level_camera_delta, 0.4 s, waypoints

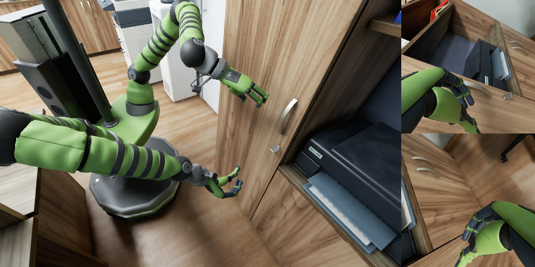R 127 610 359, 76 29 58, 14 80 -58, 38, tips 15 14 146, 23 67 143, 6 67 144. L 166 392 524, 53 80 29, -72 25 64, 46, tips 15 -10 146, 23 -71 144, 6 -71 144. Camera 1371, -1 73 69, 100 1 0

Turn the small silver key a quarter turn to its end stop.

R590465562529519482501t500500500i500500500m500500500 L551485425540541491499t500500500i500500500m500500499
